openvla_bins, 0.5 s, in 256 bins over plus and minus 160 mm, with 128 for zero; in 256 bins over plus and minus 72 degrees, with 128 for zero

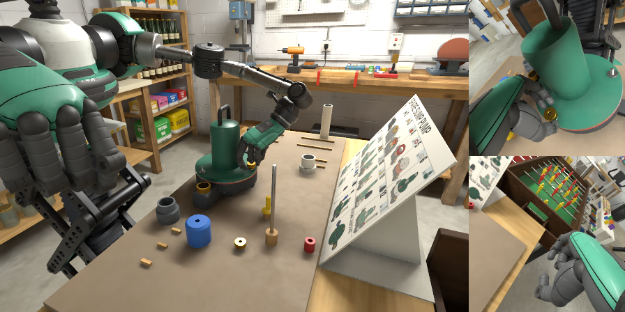R -143 33 240, 3 90 44, 94 13 -32, 14, tips 18 26 107, 17 68 108, 7 43 74, -10 41 66, -22 39 60. L 46 19 748, -11 84 53, 90 -14 42, 27, tips 16 -25 125, 24 -67 126, 6 -68 125, -10 -40 63, -21 -39 56. Base. Camera 1254, -3 -90 -43

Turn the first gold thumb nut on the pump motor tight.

128 128 128 128 128 128 38 128 128 128 128 128 128 128 128 128 128 128 128 128 128 128 128 128 128 126 79 104 42 127 123 128 127 133 128 128 131 128 128 128 130 128 128 130 128 128 128
